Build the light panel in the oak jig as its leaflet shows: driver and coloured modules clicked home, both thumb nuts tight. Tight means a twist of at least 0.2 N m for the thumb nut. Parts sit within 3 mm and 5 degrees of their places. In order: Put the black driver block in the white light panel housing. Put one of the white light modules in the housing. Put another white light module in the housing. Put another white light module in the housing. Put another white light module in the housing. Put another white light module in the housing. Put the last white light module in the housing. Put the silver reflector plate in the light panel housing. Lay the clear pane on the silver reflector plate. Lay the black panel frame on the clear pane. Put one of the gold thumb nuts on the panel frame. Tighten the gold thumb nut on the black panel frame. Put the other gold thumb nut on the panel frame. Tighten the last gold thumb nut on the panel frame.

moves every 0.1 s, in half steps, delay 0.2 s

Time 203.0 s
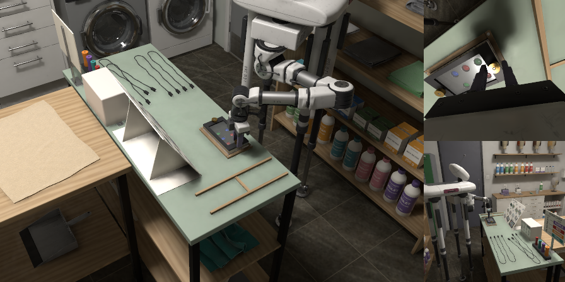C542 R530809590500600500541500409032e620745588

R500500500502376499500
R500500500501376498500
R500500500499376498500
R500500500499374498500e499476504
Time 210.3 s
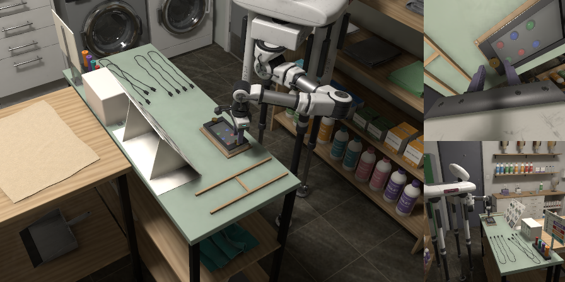C542 R530801590500600500476500597040e620755587

R500424500
R500444500
R500468500
hold
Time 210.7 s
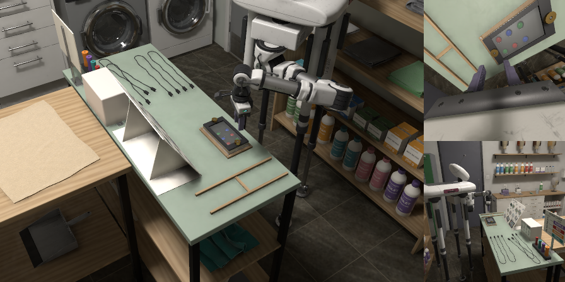C542 R530784591500600500476500597040e618746587

hold
hold
hold
hold
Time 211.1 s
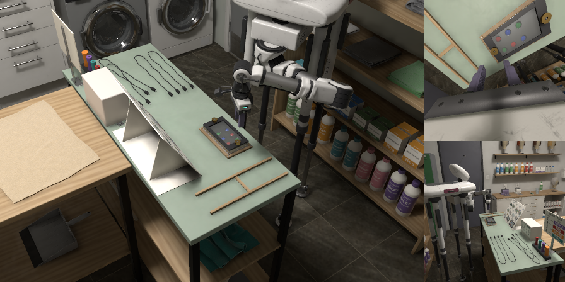C542 R530781590500600500476500597040e618744587

hold
hold
hold
hold
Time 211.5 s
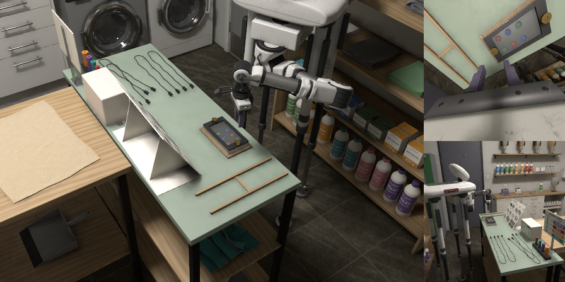C542 R530782590500600500476500597040e618744587

hold
hold
hold
hold
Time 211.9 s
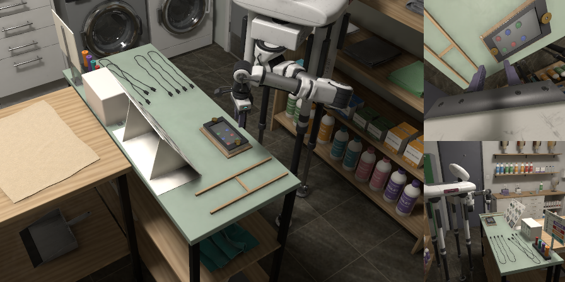C542 R530782590500600500476500597040e618744586

done
